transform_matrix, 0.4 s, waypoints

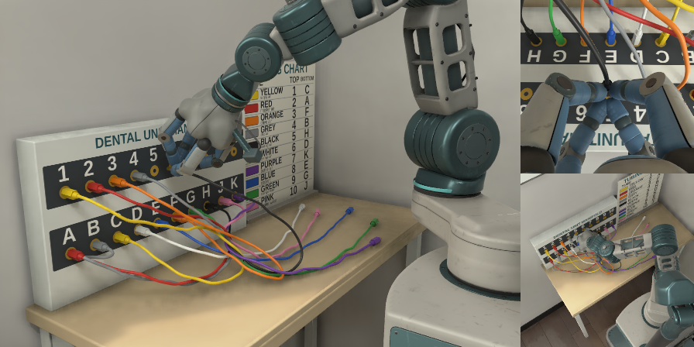R 569 110 1028, 70 -1 -71, 51 71 49, 3, tips 0 -14 155, 16 0 157, 0 8 152, -9 0 153. Camera -70 745 1212, 58 -79 -23, -81 -59 -1
matrix: -0.499 0.508 0.703 0.569 0.705 0.709 -0.012 0.110 -0.504 0.490 -0.711 1.028; gripper: 0.003; thumb: 0.000 -0.014 0.155; index: 0.016 0.000 0.157; middle: 0.000 0.008 0.152; ring: -0.009 0.000 0.153

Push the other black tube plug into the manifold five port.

matrix: -0.499 0.503 0.705 0.583 0.705 0.709 -0.006 0.115 -0.503 0.495 -0.709 1.022; gripper: 0.000; thumb: 0.000 0.005 0.142; index: -0.017 0.000 0.133; middle: 0.000 -0.016 0.135; ring: 0.014 0.000 0.135
